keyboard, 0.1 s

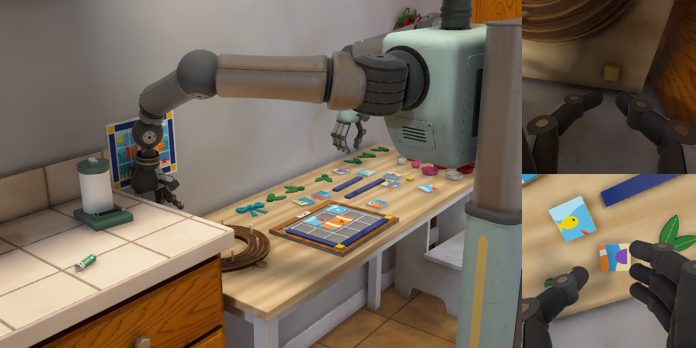R 288 584 2031, -1 100 1, -84 -1 -54, 39, tips 0 -29 145, 23 27 146, 0 27 146, -23 27 146. L -310 607 1481, -9 99 7, -59 0 -81, 11, tips 0 15 145, 23 -98 133, 0 -13 147, -23 -102 129. Base. Camera 1410, -1 32 95, 100 3 0

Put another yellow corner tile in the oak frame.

L> a3 f12 w1
